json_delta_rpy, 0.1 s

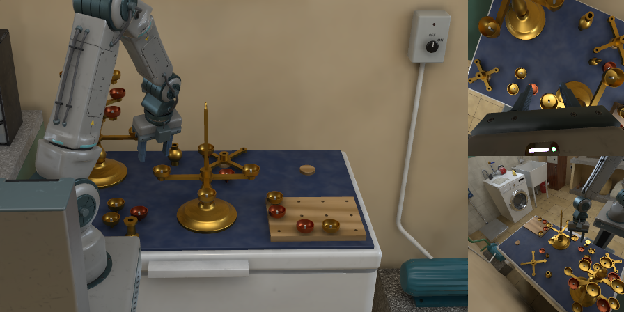R 467 -141 180, 25 14 -96, 47 -88 -1, 55. Base. Camera -1047 -278 1019, 87 -4 -49, -4 -100 1

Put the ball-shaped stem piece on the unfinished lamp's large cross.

{"arm": {"position": {"x": 23.3, "y": -0.2, "z": -1.5}, "rotation": {"roll": 1.2, "pitch": -2.2, "yaw": -0.2}}}
